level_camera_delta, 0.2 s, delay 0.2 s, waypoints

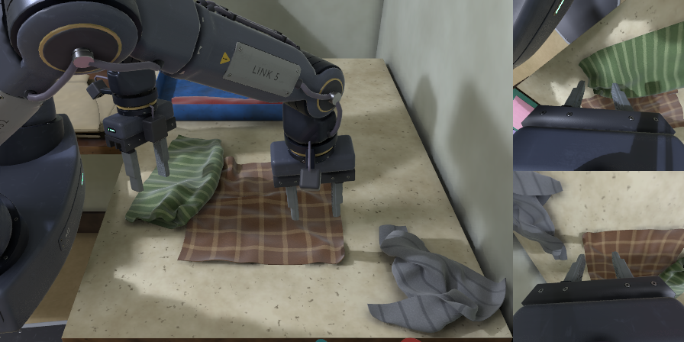R 88 512 607, 12 99 12, -99 12 1, 50. L -180 535 718, 7 99 -15, 60 8 79, 50. Base. Camera 611, 0 59 81, 100 0 0

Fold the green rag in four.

R520510502492500502497 L505508486508471503500 B500500500
